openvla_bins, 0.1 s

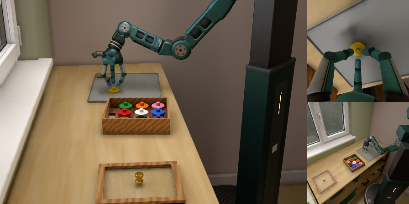R -181 -91 1986, 0 93 37, 77 -24 59, 26, tips 0 -21 152, 19 11 152, -19 11 153. Base. Camera 710, 0 -93 -37

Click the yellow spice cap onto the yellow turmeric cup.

129 133 130 128 128 128 45 128 128 128 128 128 128 128 128 128 128 128 128
